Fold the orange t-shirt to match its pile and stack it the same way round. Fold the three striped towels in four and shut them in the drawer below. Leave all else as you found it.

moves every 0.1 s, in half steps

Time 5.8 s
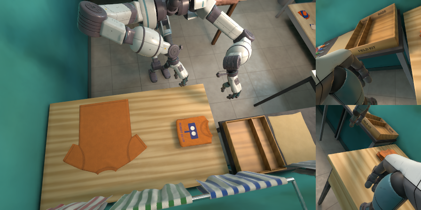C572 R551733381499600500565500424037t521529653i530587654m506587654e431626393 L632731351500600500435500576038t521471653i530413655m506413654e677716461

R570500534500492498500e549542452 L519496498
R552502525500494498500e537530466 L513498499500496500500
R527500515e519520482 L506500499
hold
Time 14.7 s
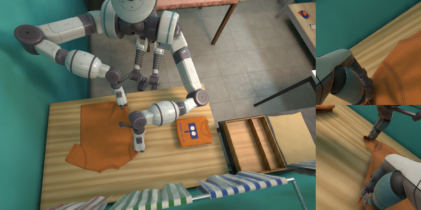C572 R450747336500600500517500401000t521549653i531561655m506562653e339655392 L478747263500600499483500599000t520449653i531440654m506438654e575723337

R497494499
hold
hold
L500500500
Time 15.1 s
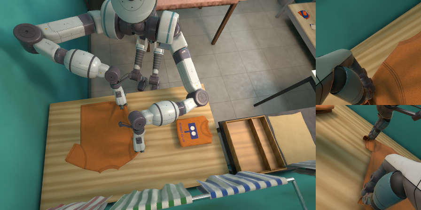C572 R449747336500600500517500401000t521549653i531561655m506562653e338655392 L478747262500600500483500599000t520449653i531440654m506438654e575723337

hold
R498498501 L498496501
R497494499500500496500 L496486500501500497500
R494490500501500491500 L490472497
R489486500502500489500 L482460496502500495500e476474481
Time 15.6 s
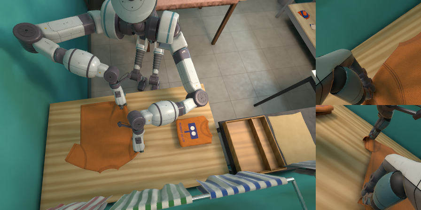C572 R449746336503600501517500401000t521549653i531561655m506562653e337655394 L477744262501600500483500599000t520449653i531440654m506438654e574722336

R483484500501500487500 L475454496502500493500e468468478
R482484498501500487500 L471454496501500491500
R480486499501502487500 L468458495
R480488499501502487500e470520539 L463462492500500494500
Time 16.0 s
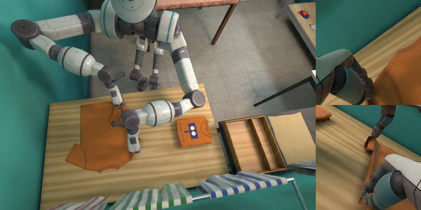C572 R446742336511599502517500401000t521549653i531561655m506562653e331656401 L472735262505600501483500599000t520449653i531440654m506438654e566716331

R478490498503500484500 L461464493502500493500
R475492496503500484500 L455470493501500491500
R475492496503500484500 L452472492500500494500
R476494498501500487500 L452476490500500494500
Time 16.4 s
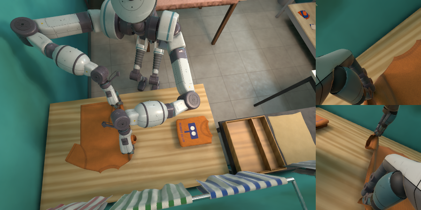C572 R442740335521598503517500401000t521548653i531561654m506562653e325660410 L464729260510599502483500599000t520449653i531440654m506438654e555711327

R476496498503500486500 L452480490500500494500
R474498499503500486500i497478489 L446484492502500493500e441474485
R473498497503500486500 L443488491500500494500
R473498497501500487500 L443490491500500494500
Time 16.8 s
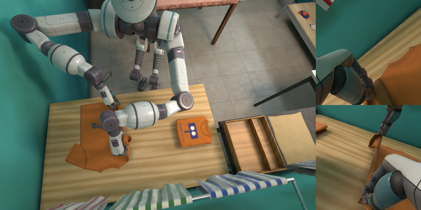C572 R437739334530595506517500401000t521549653i530561654m506562653e320663418 L453725258514599503483500599000t520449653i531440654m506438654e543706324

R473500497501500485500 L443496491500500494500
R474502499501500485500 L445500490500500494500
R474504499503500486500 L443504491500500494500
R474504499503500486500 L443506491500502494500
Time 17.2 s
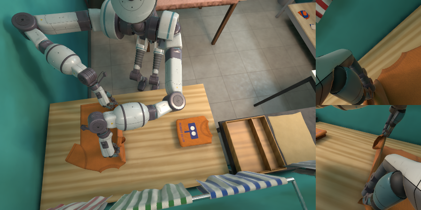C572 R432739334539592507517500401000t520549653i530561654m506562653e316666425 L442725256519598503483500598000t520449653i531440654m506438654e530704323

R473506497503500486500 L445512490500502494500e440484499
R473508497501500487500 L448516492500500494500e442482500
R475508496501500487500 L448520492500500494500e447474500
R476510498501500485500 L450524493500500494500e449472502
